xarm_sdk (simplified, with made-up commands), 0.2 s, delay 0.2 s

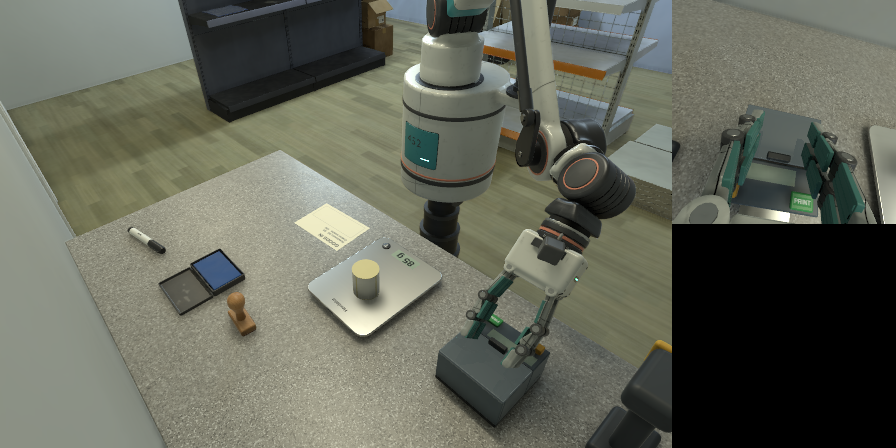R 619 570 101, 71 0 -70, 0 -100 0, 55. Camera 1007 738 625, -47 -63 -62, -77 63 -7
arm.set_servo_cartesian([619.3, 570.0, 101.3, -179.9, -45.4, -0.3])
arm.set_gripper_position(386)

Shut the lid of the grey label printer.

arm.set_servo_cartesian([619.2, 571.0, 115.1, -180.0, -45.4, -0.2])
arm.set_gripper_position(671)
